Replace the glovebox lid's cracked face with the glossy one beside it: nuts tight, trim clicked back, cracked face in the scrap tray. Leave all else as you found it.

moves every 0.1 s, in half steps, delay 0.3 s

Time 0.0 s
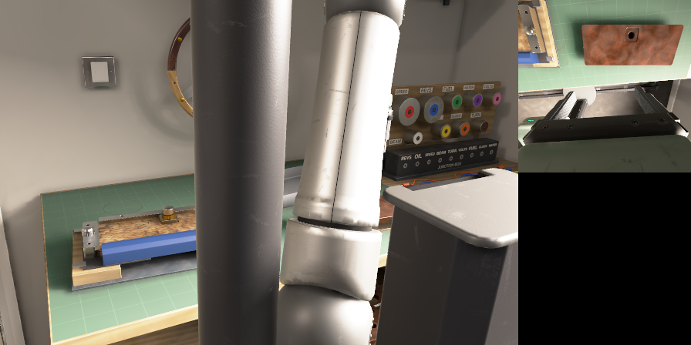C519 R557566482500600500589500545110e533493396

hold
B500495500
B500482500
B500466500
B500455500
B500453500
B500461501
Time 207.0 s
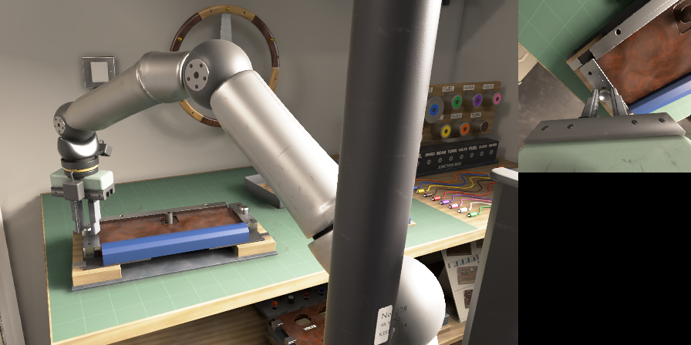C519 R414605460500600500597500476022e486517413

R500500500500568500500
hold
R500500500500504500500
hold
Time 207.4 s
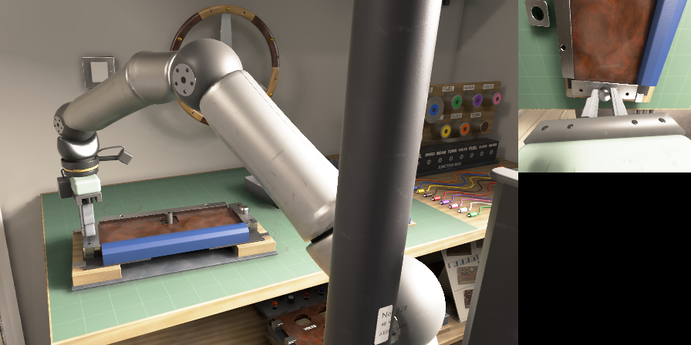C519 R414605460500600500544500410022e483517408

hold
R500500500500496500510
R500500500500488500500
R500500500500448500500
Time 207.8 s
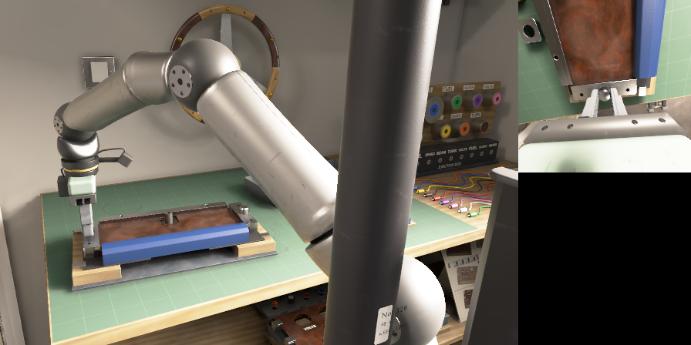C519 R414605460500600500534500406022e482517408

R500500500500404500500
R500500500500386500500
R500500500500384500500
R500500500500384500500
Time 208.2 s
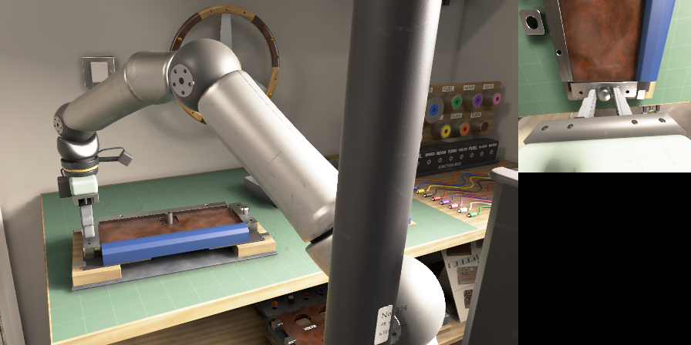C519 R414605459500600500550500414032e483517409

R500500500500382500500
R500500500500382500500e518504529
R500500500500384500500
R500500500500384500500
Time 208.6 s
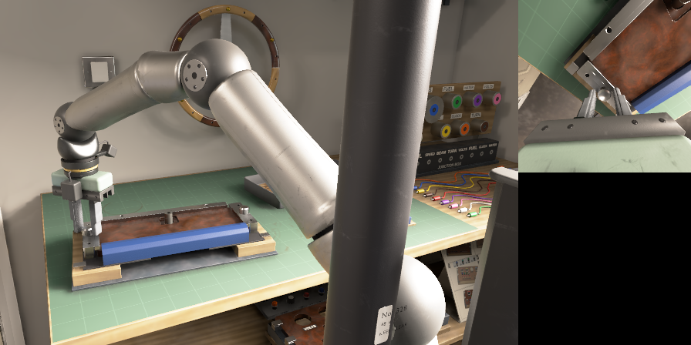C519 R414605459500600500599500484032e486518414

R500502500500382500500
R500500500500382500500
R500500500500384500500
R500500500500384500500
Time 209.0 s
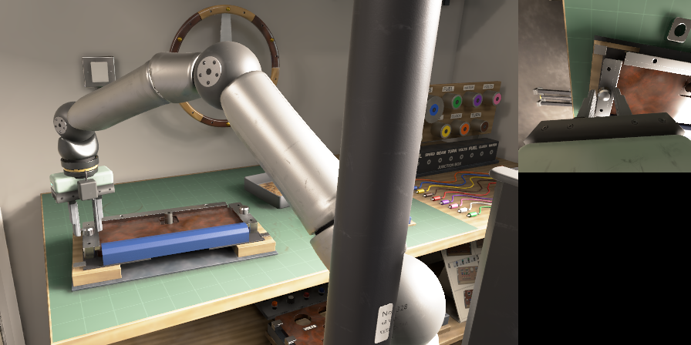C519 R414605459500600500574500567032e490519419

R502500500500382500500
R500500500500382500500e518516529
R500500500500384500500
R500500502500384500500
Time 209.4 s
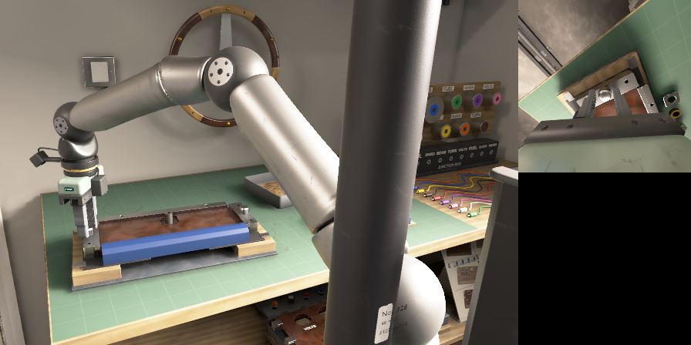C519 R414605460500600500494500600032e493521424

R500500500500382500500
R500500500500382502500
R500502500500384500500
R500500500502384500500
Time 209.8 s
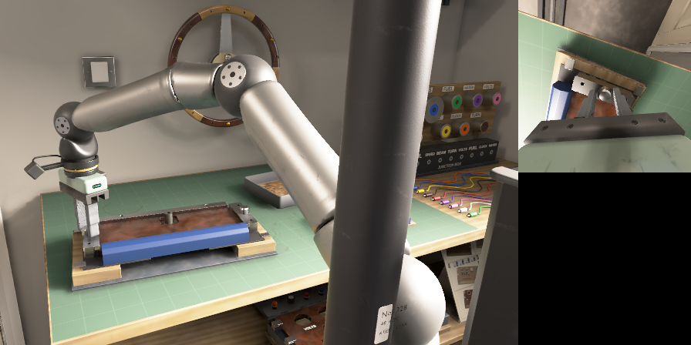C519 R414605460501600500418501557032e496524430

R498500498500390500468
R502500500500434500500
R500502500500490500500
R500502500500550500500e499496496
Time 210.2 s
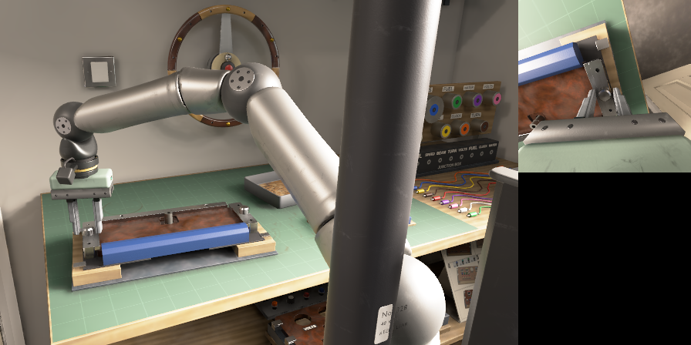C519 R414605460500600500404500471032e499527434

R500502500500596500500
R500502500500614500500
R500502500500618500500
R500502500500618500500
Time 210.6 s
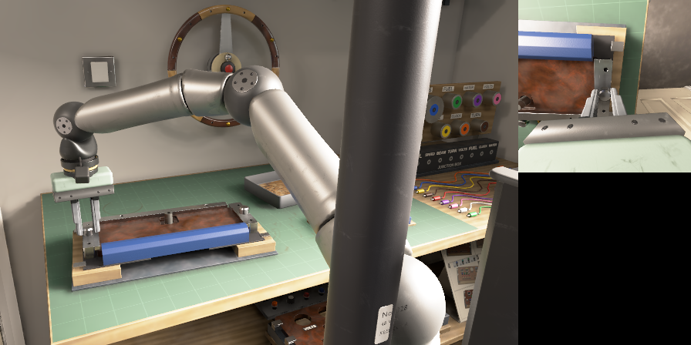C519 R414605460500600500408500460022e499528435

R500502500500616500500
R500502500500616500500
R500502500500618500500e490488481
R500502500500618500500
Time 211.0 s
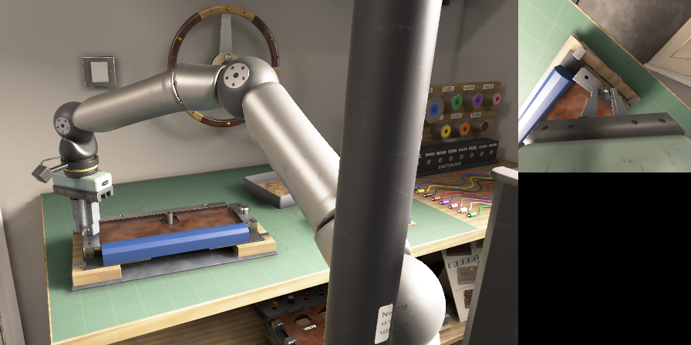C519 R414605460500600500411500546022e497524430

R500502500500616500500
R500502500500616500500
R500502500500618500500
R500502500500618500500
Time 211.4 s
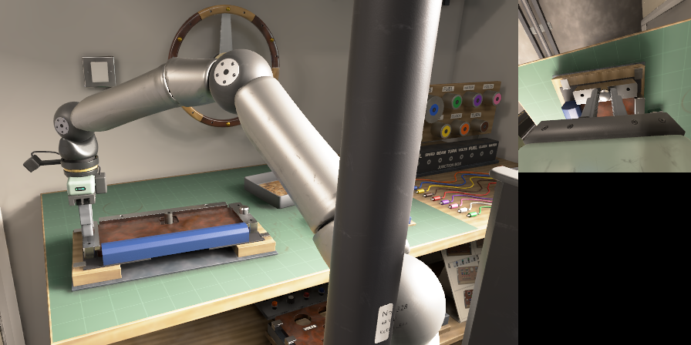C519 R414605460500600500480500598022e494521426

R500502500500616500500
R500502500500618500500
R500502500500618500500
R500502500500618500500
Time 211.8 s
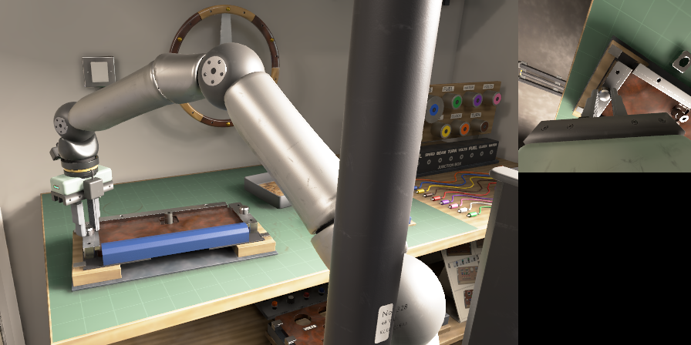C519 R414605460500600500564500577022e491519420

R500502500500616500500
R500502500500616500500e487500483
R500502500500618500500
R500502500500618500500
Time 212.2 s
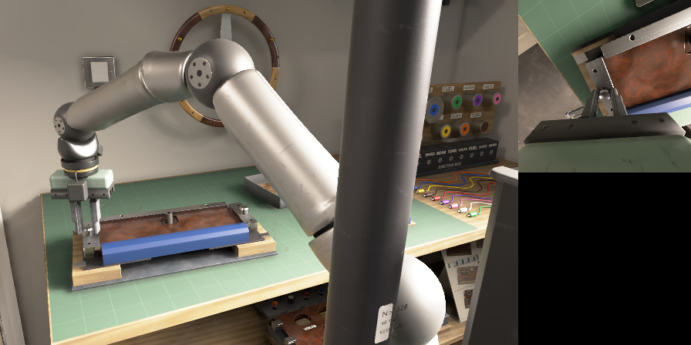C519 R414605460500600500600500497022e487517414

R500502500500608500500
R500502500500566500500
R500502500500524500500
hold
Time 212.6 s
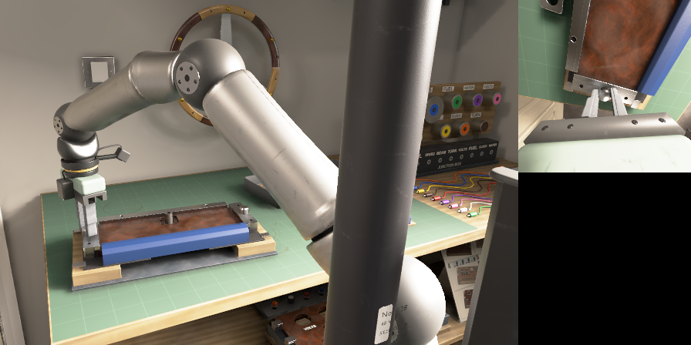C519 R414605460500600500560500420022e484517410

hold
R500502500500496500510
R500502500500486500500
R500502500500446500500
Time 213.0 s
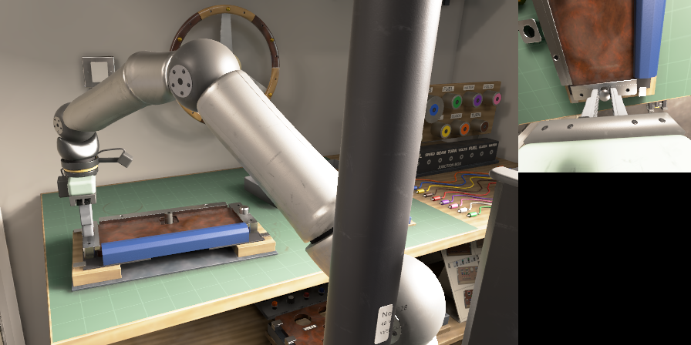C519 R414605460500600500534500406022e482517408

R500500500500404500500
R500498500500386500500
R500500500500384500500
R500500500500384500500
